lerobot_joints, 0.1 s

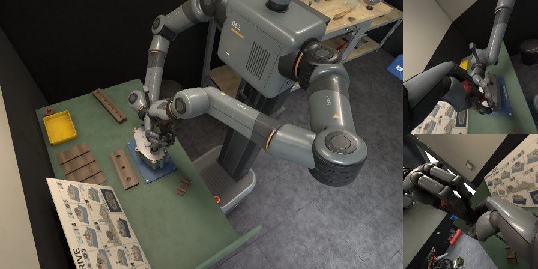R joints 16 50 -58 95 -15 43 141, 419 -6 1089, -49 87 1, 87 49 -1, 4, tips 17 37 123, 24 57 125, 6 57 125, -14 57 121. L joints 81 62 -89 133 67 -39 25, 433 -31 1142, 0 0 -100, -31 95 0, 26, tips 17 -26 123, 25 -68 124, 6 -68 125, -14 -43 56. Torso joints 841. Base. Camera 698 392 1807, -42 -39 -82, -77 62 10
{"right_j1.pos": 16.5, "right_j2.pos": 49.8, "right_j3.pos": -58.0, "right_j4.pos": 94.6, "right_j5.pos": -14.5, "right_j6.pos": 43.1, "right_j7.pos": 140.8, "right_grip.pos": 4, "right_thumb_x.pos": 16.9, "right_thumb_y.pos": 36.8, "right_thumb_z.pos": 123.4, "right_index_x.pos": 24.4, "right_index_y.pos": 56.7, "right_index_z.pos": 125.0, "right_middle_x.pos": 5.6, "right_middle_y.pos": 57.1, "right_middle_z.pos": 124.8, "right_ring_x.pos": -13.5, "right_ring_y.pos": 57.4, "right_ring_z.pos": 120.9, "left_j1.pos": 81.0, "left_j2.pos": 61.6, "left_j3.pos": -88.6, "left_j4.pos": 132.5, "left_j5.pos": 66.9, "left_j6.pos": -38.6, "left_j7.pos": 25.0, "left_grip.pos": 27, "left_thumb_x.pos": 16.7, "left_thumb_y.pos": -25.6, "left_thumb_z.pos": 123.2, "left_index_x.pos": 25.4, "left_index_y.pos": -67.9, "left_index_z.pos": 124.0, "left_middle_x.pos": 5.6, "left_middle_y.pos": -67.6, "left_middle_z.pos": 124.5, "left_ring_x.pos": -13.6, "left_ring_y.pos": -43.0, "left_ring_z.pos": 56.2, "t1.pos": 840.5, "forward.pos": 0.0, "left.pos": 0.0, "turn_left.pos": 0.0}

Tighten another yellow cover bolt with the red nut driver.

{"right_j1.pos": 16.5, "right_j2.pos": 49.7, "right_j3.pos": -58.1, "right_j4.pos": 94.4, "right_j5.pos": -14.5, "right_j6.pos": 43.2, "right_j7.pos": 140.7, "right_grip.pos": 4, "right_thumb_x.pos": 17.0, "right_thumb_y.pos": 36.6, "right_thumb_z.pos": 123.8, "right_index_x.pos": 24.2, "right_index_y.pos": 56.4, "right_index_z.pos": 124.5, "right_middle_x.pos": 5.6, "right_middle_y.pos": 57.4, "right_middle_z.pos": 124.7, "right_ring_x.pos": -13.9, "right_ring_y.pos": 57.7, "right_ring_z.pos": 120.9, "left_j1.pos": 83.3, "left_j2.pos": 60.7, "left_j3.pos": -88.8, "left_j4.pos": 129.9, "left_j5.pos": 79.1, "left_j6.pos": -37.0, "left_j7.pos": 10.1, "left_grip.pos": 12, "left_thumb_x.pos": 17.1, "left_thumb_y.pos": -38.7, "left_thumb_z.pos": 120.2, "left_index_x.pos": 25.4, "left_index_y.pos": -62.1, "left_index_z.pos": 122.6, "left_middle_x.pos": 5.6, "left_middle_y.pos": -59.9, "left_middle_z.pos": 121.8, "left_ring_x.pos": -13.4, "left_ring_y.pos": -42.6, "left_ring_z.pos": 56.4, "t1.pos": 840.6, "forward.pos": 0.0, "left.pos": 0.0, "turn_left.pos": 0.0}
